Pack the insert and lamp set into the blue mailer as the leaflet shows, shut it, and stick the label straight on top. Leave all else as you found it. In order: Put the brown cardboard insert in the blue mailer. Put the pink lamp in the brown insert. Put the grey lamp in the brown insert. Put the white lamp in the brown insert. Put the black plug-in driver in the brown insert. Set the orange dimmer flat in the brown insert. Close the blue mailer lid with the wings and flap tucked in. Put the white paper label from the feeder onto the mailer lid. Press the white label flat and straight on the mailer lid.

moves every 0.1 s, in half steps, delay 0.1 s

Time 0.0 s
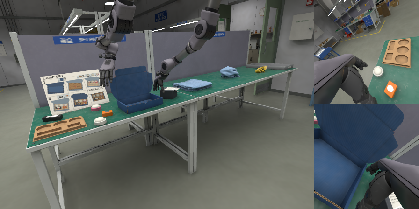C519 R499581551501600500447500585096t515488623i526605624m505606625r484606622l460602603e566485491 L418549501495600507516494599096t515512623i526395624m505394625r484394622l460398603e460473455

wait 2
Rr501490501l500498501
Rr504458494l505476507
Rr505437467l511447495
Rr503451447l512441467
Rr501480455l507464454
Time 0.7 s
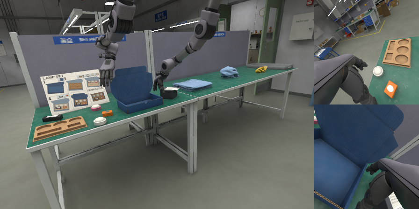C519 R499581551501600500447500585096t515488623i526605624m505606625r489542589l472546596e566485491 L418549501495600507516494598096t515512623i526395624m505394625r484394622l460398603e460473455

Rl501491467
Rr500500493l499502486
Rr500500498l500501494
R503498505504504503500t500504501i500497501m500496500 L487498506502502510500
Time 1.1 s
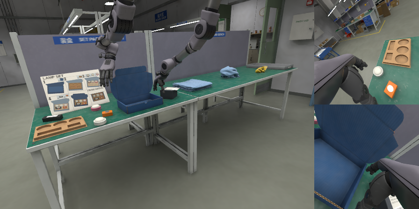C519 R499581551501600500447500585096t515488623i526605624m505606625r489540566l473538561e566485491 L418549501495600507516494598096t515512623i526395624m505394625r484394622l460398603e460473455

R507494514509512509500t500507501i499493501m500493500 L467496513503508525500
R511492519510518513500t500509501i499490501m500490500 L449492519505512540500
R512490521511520515500t500510500i499490500m500490500 L439490522509516551500
R512490521514518516500t500510500i499491500m500489500 L442488518508520556500
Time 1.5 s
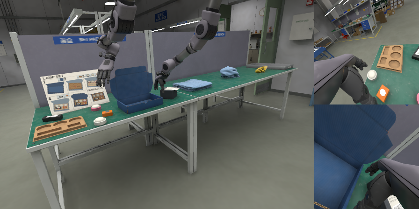C519 R500580555494600506456492589085t515496624i525596626m505597625r489540566l473537560e568486489 L409547504475596511524495597096t515512623i526395624m505394625r484394622l460398603e463474455

R513488523515518517500t500510500i499491500m500489500 L447486514507524558500
R513476527517518523500t500506500i500496500m500495500 L457484507506528561500
R510460535523516531500t500506500i500497500m500495500 L470482501506532559500
R507436539528504536500t500501500i500501500m500499500 L487482495505536557500
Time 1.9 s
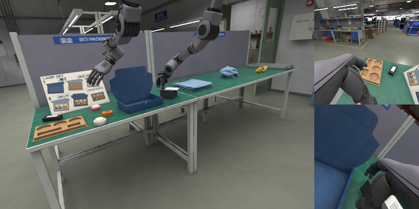C519 R502576561481596520470475592064t515507624i524587626m505586625r489540566l473537560e571488485 L397544508442578524542503591096t515512623i526395624m505394625r484394622l460398603e472480449

R503414539532492536500t500509500i500497500m500495500r500500499l500500499 L499482489503540554500
R503400539537482531500t500501500i500499500m500499500r500500499l500500499 L518482483500544551500
R501394535539476526500t500501500i500501500m500499500l500501500 L533480476496548548500
R505392533539472522500t500497500i500498500r500500501l500500501 L549480473494552543500
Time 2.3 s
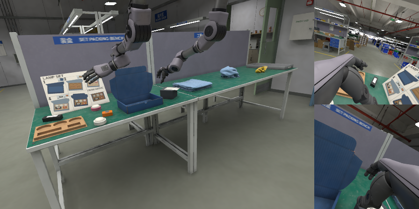C519 R502557570457581539473447581057t515512624i524585626m505583625r489540566l473538559e580489481 L397539506428553545563522575096t515512623i526395624m505394625r484394622l460398603e486487435

R510392531539470517500 L559482466489552538500
R515392528534464517500t500499500 L572482460485554534500
R521394526530454517500 L583480457481556531500
R526420519516450510500 L589482454477556526500
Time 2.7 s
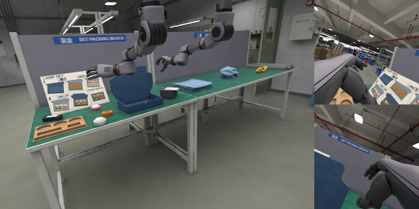C519 R504535576437563545465425556058t515510624i524583626m505583625r489540567l473538560e590489485 L411534499438541567578546544096t515512623i526395624m505394625r484394622l460398603e501489415

R532448516501452502500 L592484450473556522500
R540480514485460492500 L591488444469554514500
R547500516475470485500 L590490442468550506500
R553506524469478477500 L591492440469548499500
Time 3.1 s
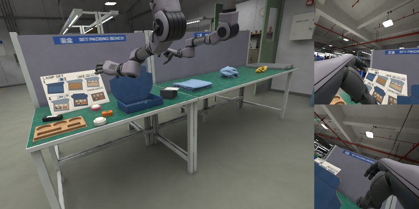C519 R511526578427565521448427544058t515510624i524583626m505583625r489540567l473538560e599487495 L431532489461550578580560501096t515512623i526395624m505394625r484394622l460398603e514484393

R562514528464486470500 L591490440470546492500
R570514536461496468500 L586480449472548487500
R577514541458504462500 L581464460472552487500
R582512548459514460500 L558450477471552494500
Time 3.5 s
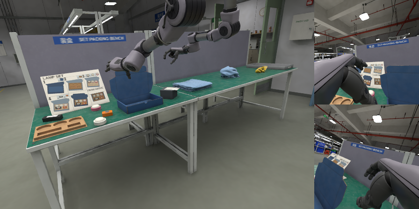C519 R527530584444583492430458557058t515510624i524583626m505583625r489540567l473538560e604483503 L453529476495570571575550456096t515512623i526395624m505394625r484394622l460398603e520474375

R586508552460524457500 L530440493468552506500
R587504554463534460500 L490436502465544523500
R585500553466540461500 L454436506462532537500
R584496551470546463500 L439444506468520539500
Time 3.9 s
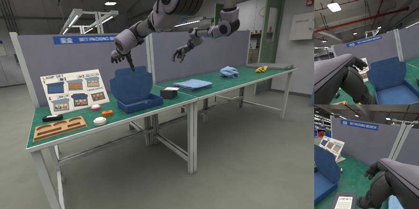C519 R544531593464591479436492576058t515510624i524583626m505583625r489540567l473538560e606480511 L455518475505584553553543427096t515512623i526395624m505394625r484394622l460398603e511473368

R581492550472550464500 L441452506479508534500
R577488546477552469500 L449462504484502527500
R576486544479556470500 L453464504488500526500
R569484538485558472500 L464474504491498519500
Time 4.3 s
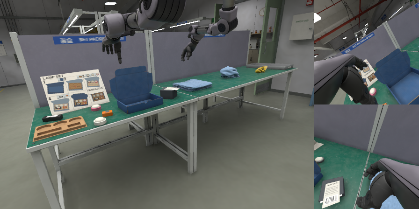C519 R563529603476593471469521593058t515510624i524583626m505583625r489540567l473538560e605477517 L442509476487591539538541417096t515512623i526395624m505394625r484394622l460398603e501476370

R564484534488558475500 L483488501495498509500
R563482530491558476500
R557480528493560477500
R550480523498562477500
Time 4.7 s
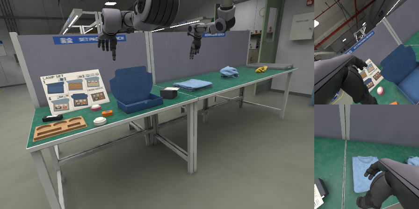C519 R577525611481594472516531594058t515510624i524583626m505583625r489540567l473537560e603474522 L438506476481591536536541416096t515512623i526395624m505394625r484394622l460398603e500477371

R548482517501562478500
R542482514504560480500
R538480511506562480500
R532480507506560480500
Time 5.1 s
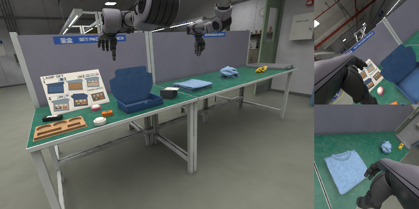C519 R588521615484597481560525576058t515510624i524583626m505583625r489540567l473537560e598473525 L438506476481591536536541416096t515512623i526395624m505394625r484394622l460398603e501477371

R529480504509560481500
R520484500511552482500
R509488496512542483500
R504490494511536486500
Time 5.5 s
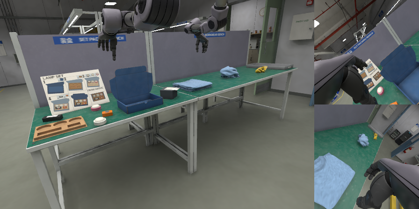C519 R594516616494600494590508544058t515510624i524583626m505583625r489540567l473538560e592472527 L438506476481591536536541416096t515512623i526395624m505394625r484394622l460398603e501477371

R504488494509534487500
R503492496507524490500
hold
R499500498
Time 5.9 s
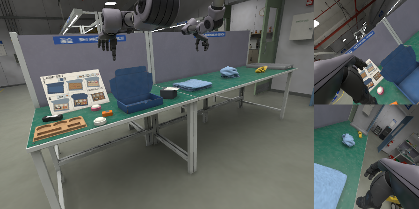C519 R595514615500600500596500527058t515510624i524583626m505583625r489540567l473537560e588472528 L438506476481591536536541416096t515512623i526395624m505394625r484394622l460398603e501477371

R500500500500500500500
R500500500
hold
B500500502
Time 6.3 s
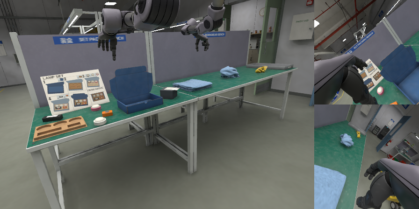C519 R595514615500600500596500527058t515510624i524583626m505583625r489540567l473538560e588472528 L438506476481591536536541416096t515512623i526395624m505394625r484394622l460398603e501477371

B500500506
B501501512
B501501519
B501501526
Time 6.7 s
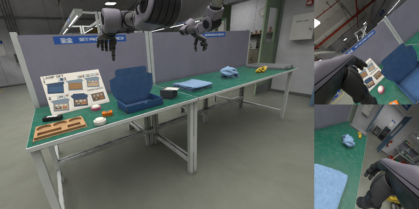C519 R587514617500600500595500531058t515510624i524583626m505583625r489540567l473538560e585472529 L436506471479591535540541418096t515512623i526395624m505394625r484394622l460398603e502477370

B502501532
B502502539
B502502544
B502502550
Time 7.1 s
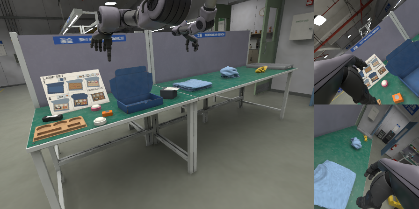C519 R568514621500600500591500540058t515510624i524583626m505583625r489540567l473538560e574472533 L433506461476591533548541422096t515512623i526395624m505394625r484394622l460398603e509477365

B503502554
B503503559
B503503564
B503503568
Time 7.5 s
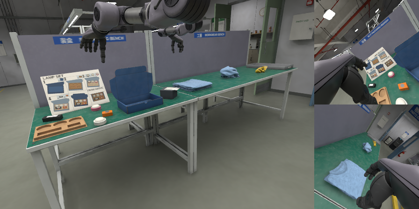C519 R534514622500600500583500556058t515510624i524583626m505583625r489540567l473538560e555472537 L429506441470591529560541432096t515512623i526395624m505394625r484394622l460398603e520477360

B504503573
B504503576
B504504578
B504504581
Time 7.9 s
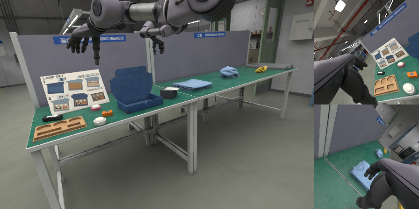C519 R491514616500600500569500573058t515510624i524583626m505583625r489540567l473538560e530472537 L429506416465591521574541447096t515512623i526395624m505394625r484394622l460398603e536477357

B504504583
B504504585
B504504586
B504504586
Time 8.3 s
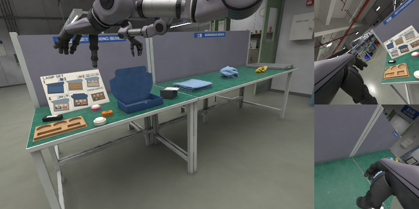C519 R441514594500600500546500589058t515510624i524583626m505583625r489540567l473538560e503472531 L436506384460591511586541470096t515512623i526395624m505394625r484394622l460398603e553477357

B504504588
B504504586
B504504588
B504504584
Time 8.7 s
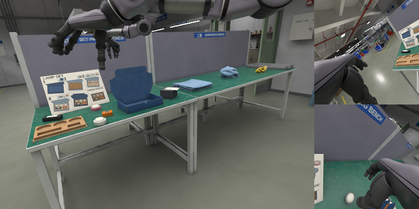C519 R406514567500600500525500597058t515510624i524583626m505583625r489540567l473538560e478472517 L449506361459591502591541490096t515512623i526395624m505394625r484394622l460398603e571477363

B504503583
B504503582
B504504577
B504504575
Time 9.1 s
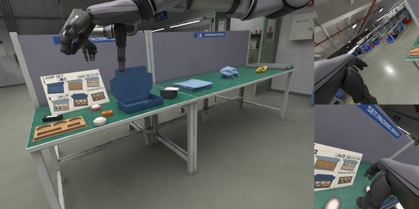C519 R377514531500600500501500600058t515510624i524583626m505583625r489540567l473537560e459472500 L467506341460591492590541511096t515512623i526395624m505394625r484394622l460398603e586477371

B503503573
B503503568
B503503564
B503503558
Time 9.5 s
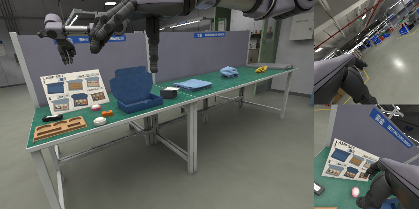C519 R360514495500600500481500598058t515510624i524583626m505583625r489540567l473538560e446472481 L487506328462591484586541529096t515512623i526395624m505394625r484394622l460398603e596477381

B503502555
B502502549
B502502543
B502502536
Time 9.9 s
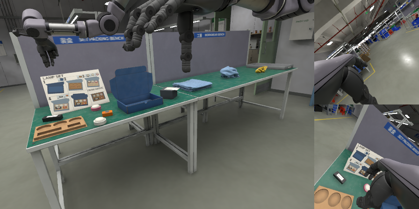C519 R352514467500600500466500594058t515510624i524583626m505583625r489540567l473537560e440472467 L502506321465591478581541542096t515512623i526395624m505394625r484394622l460398603e603477390

B502501530
B501501524
B501501518
B501500511
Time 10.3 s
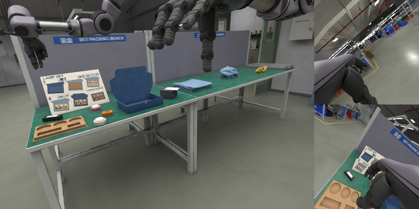C519 R350514453500600500459500591058t515510624i524583626m505583625r489540567l473537560e437472459 L510506318467591476578541548096t515512623i526395624m505394625r484394622l460398603e605477395

B500500505
hold
hold
hold
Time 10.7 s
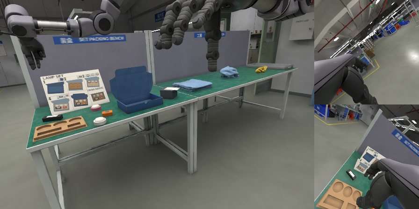C519 R350514451500600500458500591058t515510624i524583626m505583625r489540567l473538560e437472458 L511506318467591475577541549096t515512623i526395624m505394625r484394622l460398603e605477395

hold
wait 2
R500504500 L500504500
R500512500e500512500 L500512500e500512500
R500520500e500522500 L500520500e500522500
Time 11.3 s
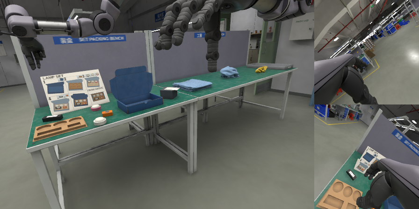C519 R349515451500600500458500591058t515510624i524583626m505583625r489540567l473537560e437472458 L511507318467591475577541549096t515512623i526395624m505394625r484394622l460398603e605478395

R500528500e500532500 L500528500e502532499
R500536500e500538500 L500536500e502538499
R500544500e500542500 L500544500e500542500
R500552500e502544499 L500552500e499544503
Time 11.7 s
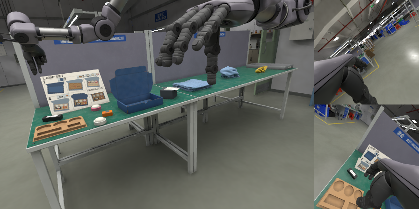C519 R349524451500600500458500591058t515510624i524583626m505583625r489540567l473538560e437480458 L511517318467591475577541549096t515512623i526395624m505394625r484394622l460398603e605485395

R500552500e502544499 L500552500e497544504
R500548500e502542499 L500548500e499542503
R500544500e500542500 L500544500e500542500
R500540500e500542500 L500542500e500542500
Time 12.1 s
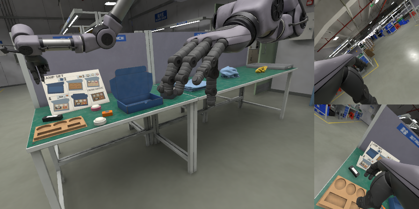C519 R350534451500600500459500591058t515510624i524583626m505583625r489540567l473538560e437489458 L511526318467591475577541549096t515512623i526395624m505394625r484394622l460398603e605494396

R500542500e500544500 L500544500e500544500
R500542500e500544500 L500540500e500542500
R500544500e500542500 L500542500e500542500
R500542500e500542500 L500540500e500542500
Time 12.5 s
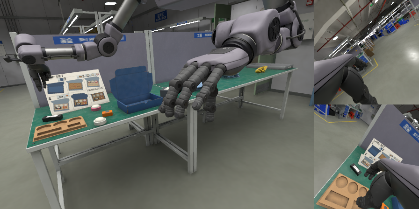C519 R350543451500600500458500591058t515510624i524583626m505583625r489540567l473538560e437498458 L511534318467591475577541549096t515512623i526395624m505394625r484394622l460398603e605503396

R500540500e500542500 L500542500e500542500
R500538500e500540500 L500538500e502540499
R500542500e500540500 L500542500e500540500
R500542500e500542500 L500542500e500542500
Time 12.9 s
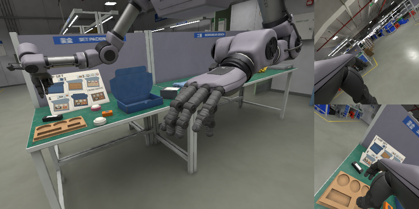C519 R350551451500600500458500591058t515510624i524583626m505583625r489540567l473538560e437507458 L511543318467591475577541549096t515512623i526395624m505394625r484394622l460398603e605512396

R500540500e500542500 L500540500e500542500
R500542500e500542500 L500542500e500542500
R500540500e500542500 L500540500e500542500
R500542500e500542500 L500542500e500542500
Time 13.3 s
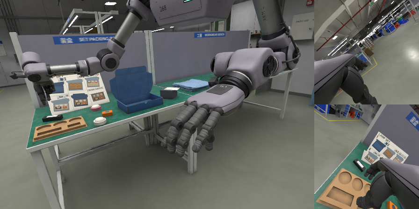C519 R350561451500600500458500591058t515510624i524583626m505583625r489540567l473538560e437516458 L511553318467591475577541549096t515512623i526395624m505394625r484394622l460398603e605521396

R500540500e500542500 L500540500e500542500
R500540500e500540500 L500540500e500542500
R500542500e500542500 L500542500e500542500
R500542500e500544500 L500544500e500544500
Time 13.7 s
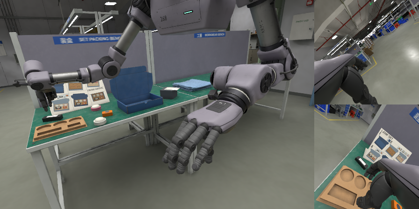C519 R350569451500600500458500591058t515510624i524583626m505583625r489540567l473538560e437525458 L511561318467591475577541549096t515512623i526395624m505394625r484394622l460398603e605530396

R500544500e500544500 L500544500e500544500
R500542500e500542500 L500542500e500542500
R500540500e500540500 L500540500e500540500
R500542500e500542500 L500542500e500542500
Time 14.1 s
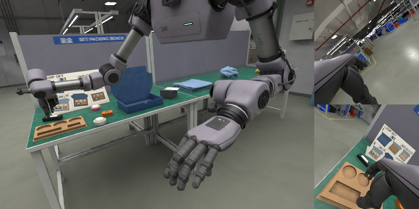C519 R350579451500600500458500591058t515510624i524583626m505583625r489540567l473538560e437534458 L511571318467591475577541549096t515512623i526395624m505394625r484394622l460398603e605539396

R500538500e500542500 L500538500e502542499
R500532500e498542501 L500532500e503542496
R500524500e498534501 L500524500e503534496
R500514500e498520501 L500514500e502520499
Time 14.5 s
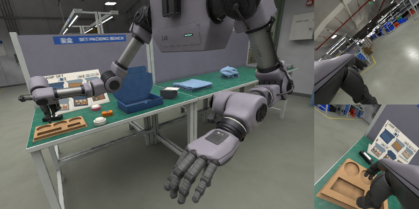C519 R350585451500600500458500591058t515510624i524583626m505583625r489540567l473538560e437542458 L511577318467591475577541549096t515512623i526395624m505394625r484394622l460398603e605547395

hold
hold
R499504503
R501520517500502500500t500504500i500497500m500496500
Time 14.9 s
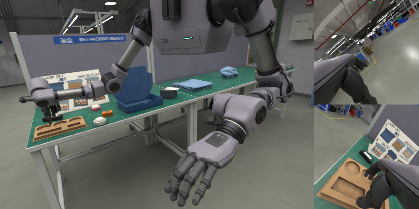C519 R349586452500600500459500591057t515510624i524583626m505583625r489540567l473537560e437543458 L511577318467591475577541549096t515512623i526395624m505394625r484394622l460398603e605548395

R503536534500506500500t500505500i499493500m500495500
R506550546500508500500t500505500i500496500m500495500
R503554545500508500500t500504500i500495500m500495500
R502552528t500504500i500495500m500495500
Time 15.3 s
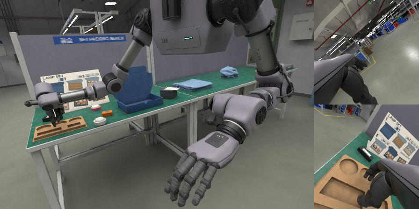C519 R350595460500600500463500593046t515516624i523577626m505577625r489540567l473537560e438544463 L511577318467591475577541549096t515512623i526395624m505394625r484394622l460398603e605548395

R501544511t500504500
R502526499t500502500r500500499
R502510499t500509499i500495499m500495499r500500498l500500498
Rt500502500i500500499m500499500r500500499l500500499
